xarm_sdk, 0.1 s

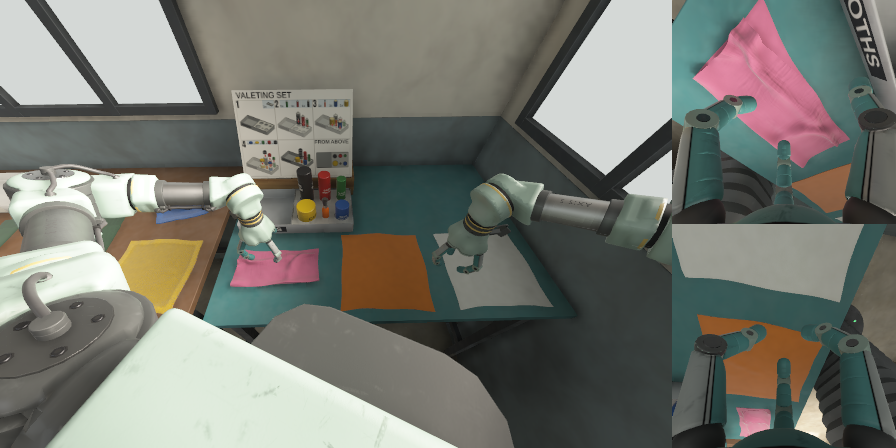R 514 -143 110, 0 0 -100, -100 -3 0, 46, tips 0 -31 147, 27 15 147, -27 15 146. L 366 372 69, 0 0 -100, 96 27 0, 97, tips 0 84 146, 37 -22 146, -37 -21 147. Base. Head 22 50. Camera 97 31 653, 59 24 -77, 38 -93 0
right.set_servo_cartesian([513.7, -143.5, 110.1, -180.0, 0.0, -88.4])
right.set_gripper_position(277)
right.move_thumb(0.0, -31.5, 146.9)
right.move_index(26.9, 15.1, 146.5)
right.move_middle(-27.0, 15.3, 146.3)
left.set_servo_cartesian([365.9, 372.4, 69.1, -179.7, 0.0, 105.6])
left.set_gripper_position(582)
left.move_thumb(0.0, 83.9, 146.0)
left.move_index(37.3, -21.7, 146.5)
left.move_middle(-37.1, -21.4, 146.7)
base.move(0.0, 0.0, 0.0)
head.move(22.0, 49.9)

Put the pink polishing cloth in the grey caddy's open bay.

right.set_servo_cartesian([514.1, -143.5, 109.9, -180.0, 0.1, -88.4])
right.move_thumb(0.0, -32.0, 146.7)
right.move_index(27.3, 15.5, 146.5)
right.move_middle(-27.2, 15.3, 146.2)
left.set_servo_cartesian([373.5, 352.1, 44.4, -179.6, 0.0, 112.6])
left.set_gripper_position(586)
left.move_thumb(0.0, 84.0, 145.9)
left.move_index(37.3, -21.8, 146.4)
left.move_middle(-37.4, -21.7, 146.5)
